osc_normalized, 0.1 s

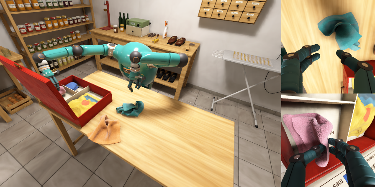R 717 -243 100, 13 50 -86, -8 87 49, 4, tips 0 -14 144, 12 7 148, -12 7 148. L 443 262 153, -1 -1 -100, 99 -17 -1, 37, tips 0 27 146, 12 -27 146, -12 -26 147. Base. Camera 1075 655 714, -68 -37 -63, -51 86 5

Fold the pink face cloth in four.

[0.001, -0.005, 0.001, 0.028, 0.002, 0.000, 1.00, 0.000, 0.000, 0.000, 0.000, 0.000, 0.000, 0.000, 0.000, 0.000, 0.000, 0.000, 0.000, 0.000, 0.000, 0.000, 0.42, 0.000, 0.000, 0.000, 0.000, 0.000, 0.000, 0.000, 0.000, 0.000, 0.000, 0.000, 0.000]
